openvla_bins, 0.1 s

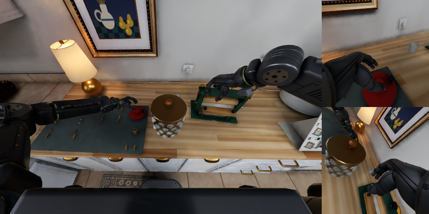R 212 -45 436, 1 61 79, -58 -64 50, 26, tips 13 20 104, 20 59 105, 5 59 106, -8 34 55, -18 33 50. L -174 -8 720, 59 50 64, -1 79 -61, 52, tips 12 -7 105, 20 -72 106, 5 -71 106, -8 -34 55, -18 -33 50. Base. Head 0 52. Camera 660, -2 -61 -79

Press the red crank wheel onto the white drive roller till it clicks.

128 128 128 128 128 128 85 128 128 128 128 128 128 128 128 128 128 128 128 128 128 128 128 128 128 128 128 128 164 128 128 128 128 128 128 128 128 128 128 128 128 128 128 128 128 128 128 128 128
